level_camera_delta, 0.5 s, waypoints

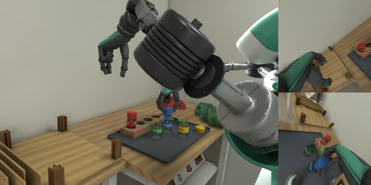R 155 323 1008, 1 100 0, -100 1 -6, 37, tips 15 19 124, 23 71 125, 6 72 125, -10 42 56, -22 42 51. L -75 111 729, 0 100 -1, 78 0 -62, 52, tips 15 -13 125, 24 -80 125, 6 -80 125, -10 -41 66, -21 -39 59. Base. Camera 449, 1 24 97, 100 -5 0

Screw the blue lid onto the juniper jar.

R502510500500500500485t501529492i498485496m500485495r500500500l500500500 L500500500500500500501t500500500i500500500m500499500r500500500l501500500 B500500500
